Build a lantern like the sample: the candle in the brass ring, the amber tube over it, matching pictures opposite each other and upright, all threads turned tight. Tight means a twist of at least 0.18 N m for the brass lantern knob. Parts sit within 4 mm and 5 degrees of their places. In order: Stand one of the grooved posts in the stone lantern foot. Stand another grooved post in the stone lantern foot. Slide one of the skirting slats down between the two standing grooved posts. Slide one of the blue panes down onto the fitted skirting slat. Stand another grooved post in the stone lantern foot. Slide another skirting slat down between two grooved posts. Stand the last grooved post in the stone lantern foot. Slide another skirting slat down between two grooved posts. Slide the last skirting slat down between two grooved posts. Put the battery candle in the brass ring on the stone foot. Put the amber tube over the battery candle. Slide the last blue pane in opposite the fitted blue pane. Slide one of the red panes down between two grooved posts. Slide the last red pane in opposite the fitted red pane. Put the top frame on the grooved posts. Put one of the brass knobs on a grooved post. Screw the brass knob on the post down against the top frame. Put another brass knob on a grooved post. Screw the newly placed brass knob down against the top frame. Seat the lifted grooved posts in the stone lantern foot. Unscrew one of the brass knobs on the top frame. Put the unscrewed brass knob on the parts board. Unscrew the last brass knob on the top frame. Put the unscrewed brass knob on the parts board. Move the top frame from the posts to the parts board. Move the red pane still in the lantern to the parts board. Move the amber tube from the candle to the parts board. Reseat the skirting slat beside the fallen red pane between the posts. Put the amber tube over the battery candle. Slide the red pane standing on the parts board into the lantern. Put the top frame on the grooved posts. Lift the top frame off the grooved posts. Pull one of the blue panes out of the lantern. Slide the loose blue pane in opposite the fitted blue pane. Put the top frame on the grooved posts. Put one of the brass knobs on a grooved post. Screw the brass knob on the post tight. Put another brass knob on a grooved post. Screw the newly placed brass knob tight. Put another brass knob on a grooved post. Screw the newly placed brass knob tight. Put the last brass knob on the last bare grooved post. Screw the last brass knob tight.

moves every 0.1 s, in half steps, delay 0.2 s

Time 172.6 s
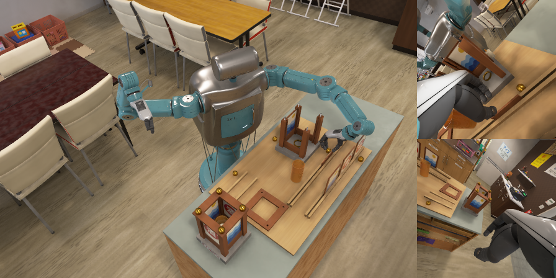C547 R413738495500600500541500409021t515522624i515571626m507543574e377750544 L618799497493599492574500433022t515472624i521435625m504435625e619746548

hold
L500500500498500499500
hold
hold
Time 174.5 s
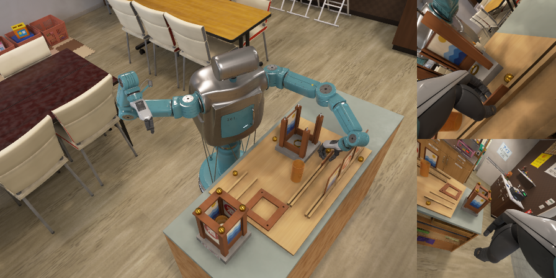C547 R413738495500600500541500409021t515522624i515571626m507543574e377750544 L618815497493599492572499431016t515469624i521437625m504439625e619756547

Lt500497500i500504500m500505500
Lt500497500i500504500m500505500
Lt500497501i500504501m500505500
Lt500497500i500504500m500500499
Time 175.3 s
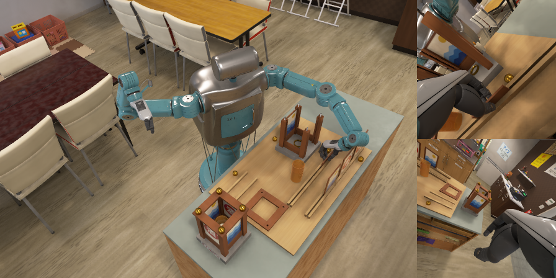C547 R413738495500600500541500409021t515522624i515571626m507543574e377750544 L618815497493599492572499431004t515464625i521445626m504445625e619756548

Lt501486496i499508497
Lm500506497
hold
hold
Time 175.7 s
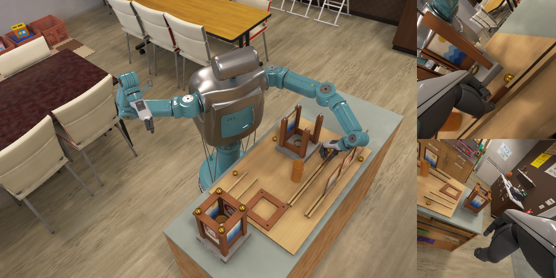C547 R413738495500600500541500409021t515522624i515571626m507543574e377750544 L618815497493599492572499431001t515462624i521447625m504447626e619756547

L500480500e499484497
L500460500e500472500
L500452500
L500458500
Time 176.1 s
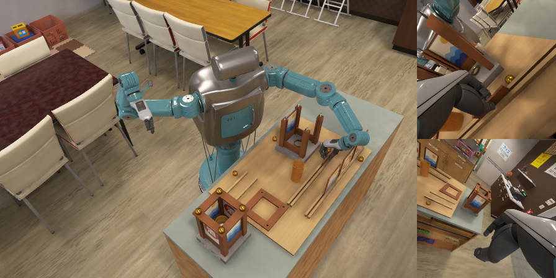C547 R414738495500600500541500409021t515522624i515571626m507543574e377750544 L618812497493599492572499431000t515462624i521447625m504447626e619755547

L501474498
L500490500
hold
hold
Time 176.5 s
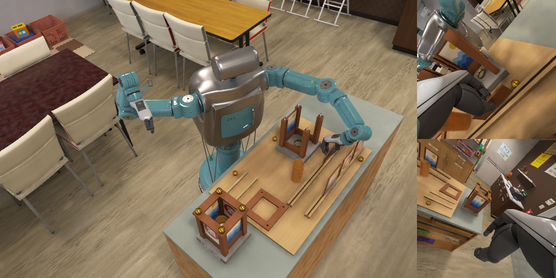C547 R413738495500600500541500409021t515522624i515571626m507543574e377750544 L618805497493599492572499431000t515462624i521447625m504447626e619750548

hold
hold
Li500507497m501507496
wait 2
L488480521
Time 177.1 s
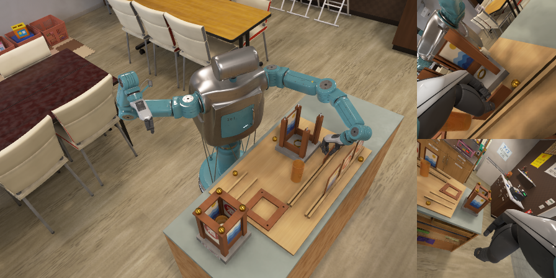C547 R413738495500600500541500409021t515522624i515571626m507543574e377750544 L618805497493599492573499431000t515462624i521447625m504447626e619750548

L474460544
L470450555
L473456547
L485474528502500501500
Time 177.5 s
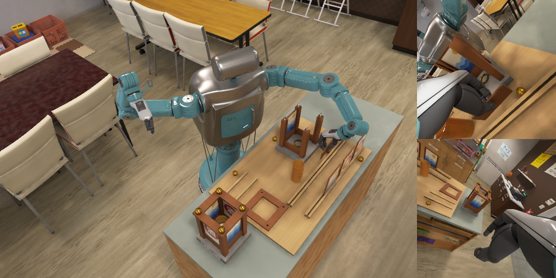C547 R413738495500600500541500409021t515522624i515571626m507543574e377750544 L615799503494599491573499431000t515462624i522447625m504447626e623747554

hold
Le497492501
hold
hold
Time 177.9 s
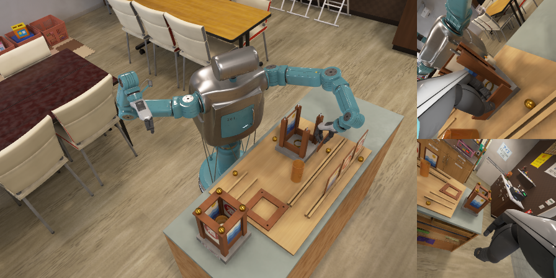C547 R413738495500600500541500409021t515522624i515571626m507543574e377750544 L612795508494599492573499431000t515462624i522447625m504447626e627744561

L500498500i499506498
R500494500e499490508 L500492500e502510501
R499482502e497476518 L497482501e501516503
R499472504498500499500e496464522 L499472502e497512501
